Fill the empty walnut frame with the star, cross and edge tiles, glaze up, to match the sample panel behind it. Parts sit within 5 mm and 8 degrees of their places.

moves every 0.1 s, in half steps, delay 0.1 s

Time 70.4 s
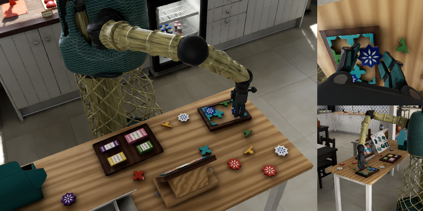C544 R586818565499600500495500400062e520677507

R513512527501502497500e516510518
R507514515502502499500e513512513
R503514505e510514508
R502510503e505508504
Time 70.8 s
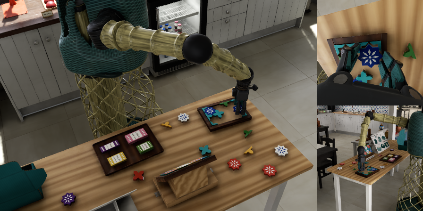C544 R589821571500600500493500400062e524680512

R501506502e501502502
Re501500502
hold
hold
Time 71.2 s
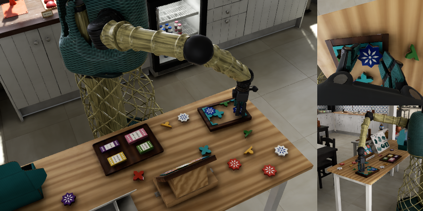C544 R589823571500600501493501400062e525681512

hold
R499502498
R496504498
R497504499
R500504500
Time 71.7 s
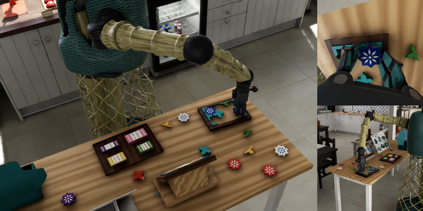C544 R589824571500600501493501400062e525681512

R500508500
R500510500
R501510502
R503508501
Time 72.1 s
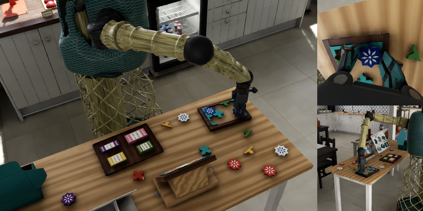C544 R589825571500600501493501400062e525682513

hold
hold
hold
R500500500500500500510
R500500500500500500508
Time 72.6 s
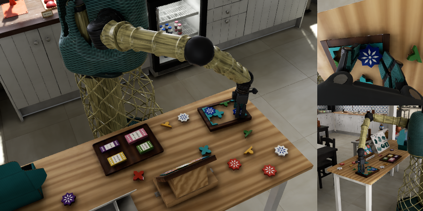C544 R589826571500600501493500400062e526683513

hold
hold
hold
hold
R499478498e492492491
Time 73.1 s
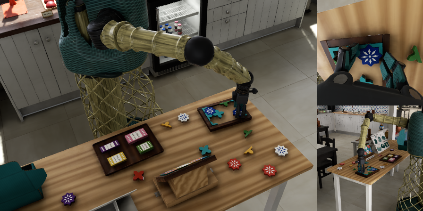C544 R589826571500600501493501400070e526683513

R495460489500498500509e481476481
R489458457500496500500e467470467
R482470426500494500500e453480449
R477486408500494500500e444492438
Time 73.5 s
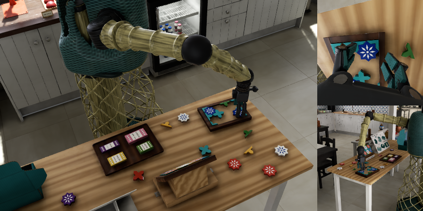C544 R588820567500600500495500400079e522679509

R476498399500494500500e445502440
R476506399500494500500e445506443
R476506399498492501500e444508445
R476506399498492501500e447512451
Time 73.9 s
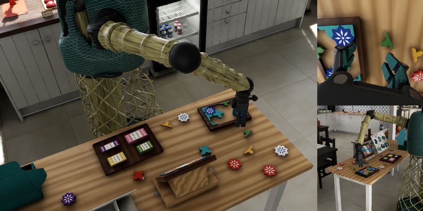C544 R584819546500600501500501400080e510678496

R476506399500494500500e447508453
R475508400500494500500e446510456
R475508400500494500500e444512457
R476506402500494500500e447514461
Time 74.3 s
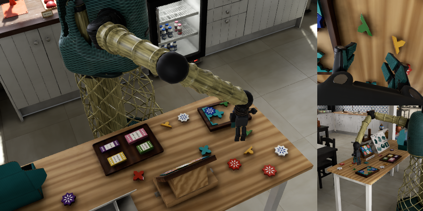C544 R579820523500600501505501400080e498681485

R478504405498492501500e450510466
R478506412498494501500e456510471
R482506424499496498500e461510475
R485504436499496498500e468512480
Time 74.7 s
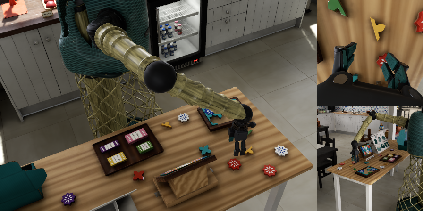C544 R574822503499600501510501401080e487684477

R487502449498496501500e477508486
R490502461e482506490
R495500473
R496500483
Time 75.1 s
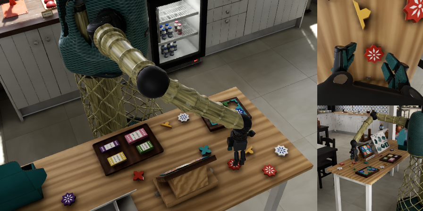C544 R571823491500600500513500401080e481686474

R498498489
R498498497500498500500
hold
hold
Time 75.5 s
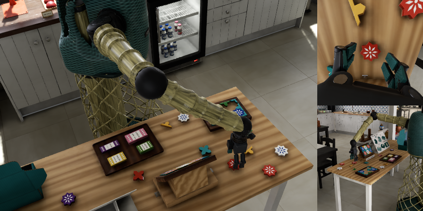C544 R571823488499600500513500401080e480686473

hold
R500514500
R500528500
R500532500500502500500
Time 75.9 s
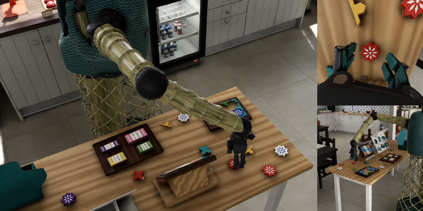C544 R570825488499600500513500401079e481687473

R500526500
R498520501
R499514503
R501508502
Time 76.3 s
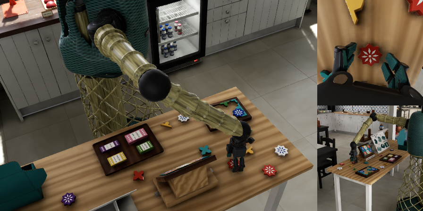C544 R570830487499600500513501401080e483690474

R501506502
hold
hold
R500498500499500498472
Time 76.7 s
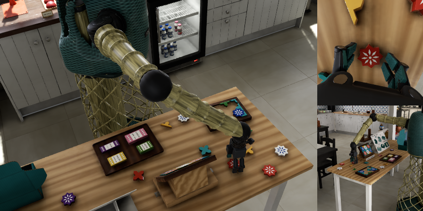C544 R571832488499600500513500401080e484691474

Re495506496
R498498501500500500500
hold
hold
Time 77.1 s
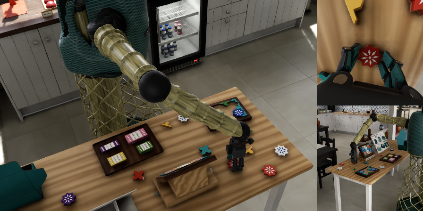C544 R570831488500600500513500401062e483691474

hold
R500476504500500500490
R499452510500502500500
R494436535500504500500
R487438565500506500500e489456502
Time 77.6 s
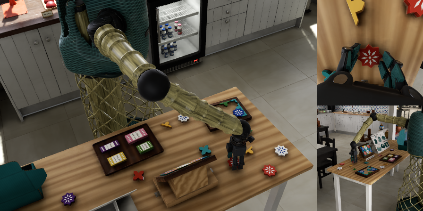C544 R570827488500600500512500401062e481688473

R484456591499508503500e504460510
R481480604501508502500e520470516
R480494610501508502500e530476521
R480498610501508502500e538480526
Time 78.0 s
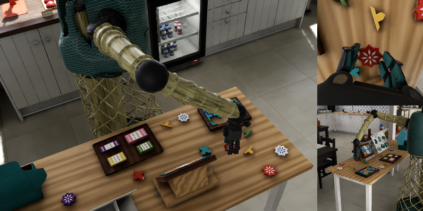C544 R567818506500600500507500400062e482679475

R478498611501508502500e538482526
R480498610500508500500e543486530
R481500604500506500500e544486532
R483500596500506500500e541488531
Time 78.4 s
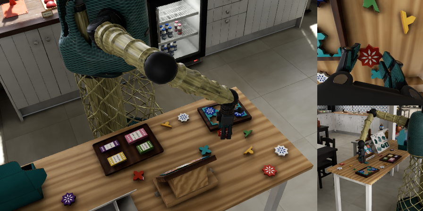C544 R562817529500600500500500400062e490675481

R484500586502506499500e538492530
R484500576501506502500e537498529
R487504565501504502500
R489508557500504500500
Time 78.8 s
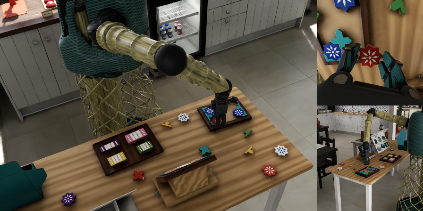C544 R558818548500600500496500400062e499673488

R491512546502504499500
R494514535
R497518521
R499516510500500500500e509516504
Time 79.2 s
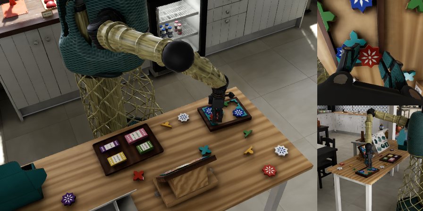C544 R556820558500600500493500400062e506674493

R499512503
R498508501
hold
hold
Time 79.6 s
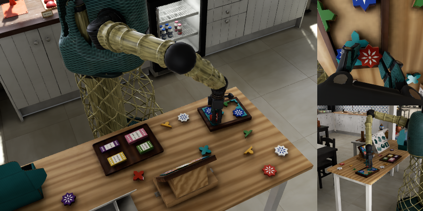C544 R556823559500600500493500400062e507676494

hold
R500502500
R500506500
R500510500
